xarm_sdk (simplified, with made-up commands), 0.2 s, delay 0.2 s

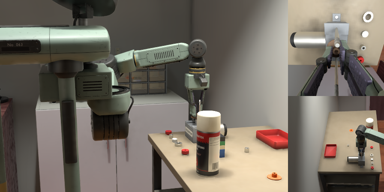R 597 244 115, 0 0 -100, -100 -1 0, 14. Base. Camera 93 -1206 486, 20 96 -20, 98 -20 -1
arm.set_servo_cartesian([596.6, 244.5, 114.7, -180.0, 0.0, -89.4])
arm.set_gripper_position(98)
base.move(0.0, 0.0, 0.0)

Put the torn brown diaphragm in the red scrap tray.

arm.set_servo_cartesian([658.3, 239.8, 125.1, -180.0, 0.0, -89.5])
arm.set_gripper_position(81)
